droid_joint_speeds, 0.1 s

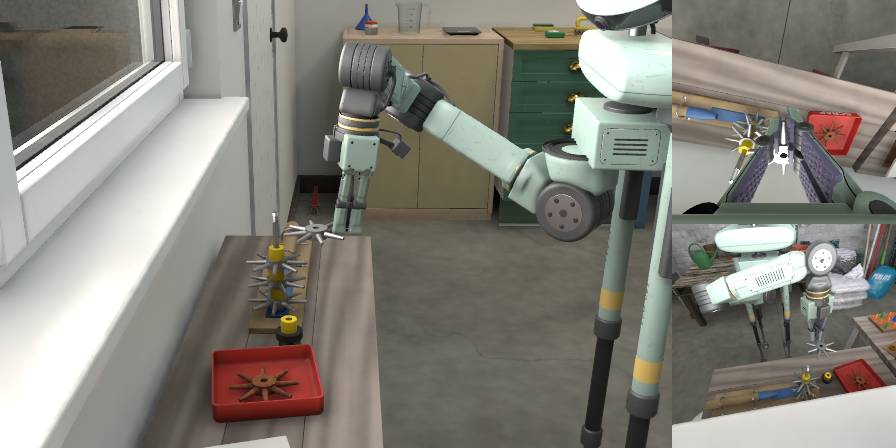R joints 31 113 -64 105 -67 103 -116, 620 202 200, 11 4 -99, -29 96 1, 6. Torso joints 514. Base. Camera 521 1411 644, 9 -93 -35, -100 -9 0

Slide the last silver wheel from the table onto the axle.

[0.12, 0.00, 0.13, -0.55, -0.10, 0.30, -0.91, 1.00, 0.000, 0.000, 0.000, 0.00]
